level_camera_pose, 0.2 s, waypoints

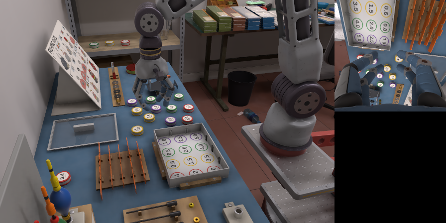R -46 429 721, 1 100 0, -93 1 -36, 41, tips 18 -34 147, 18 23 147, -18 23 147, -18 -23 147. Camera 583, 0 54 84, 100 0 0
R488607430501600500407501464041t500500500i500500500m500500500r500500500

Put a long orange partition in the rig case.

R474618406500600500404500473006t500517498i500486497m500486497r500514497
